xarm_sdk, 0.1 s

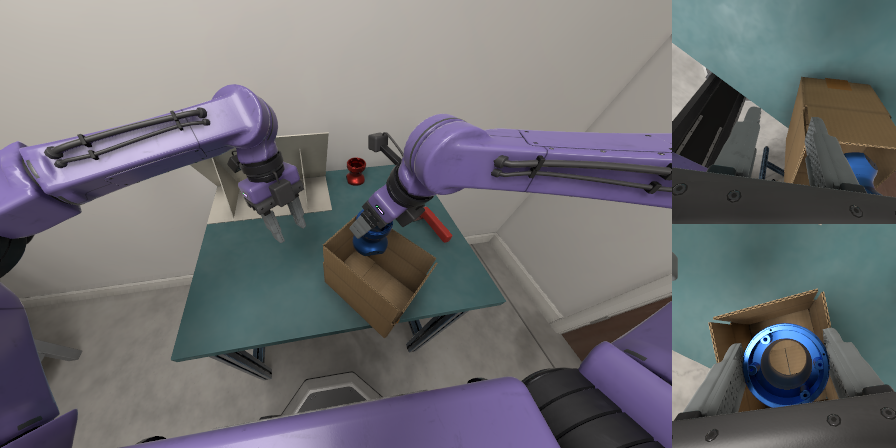R 412 -123 231, 34 23 -91, 58 -82 1, 72. L 425 44 216, -21 -15 -97, 58 -81 0, 44. Base. Head -8 50. Camera 126 -11 572, 64 -9 -77, -14 -99 0
right.set_servo_cartesian([411.5, -123.5, 231.1, 179.6, -24.5, 35.3])
right.set_gripper_position(650)
left.set_servo_cartesian([425.3, 43.7, 216.4, -180.0, 14.7, 35.6])
left.set_gripper_position(396)
base.move(0.0, 0.0, 0.0)
head.move(-8.1, 50.0)

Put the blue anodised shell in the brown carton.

right.set_servo_cartesian([413.7, -122.3, 169.5, 180.1, -24.1, 35.5])
right.set_gripper_position(559)
left.set_servo_cartesian([426.0, 44.0, 215.9, -180.0, 14.7, 35.6])
base.move(-0.1, 0.0, 0.0)
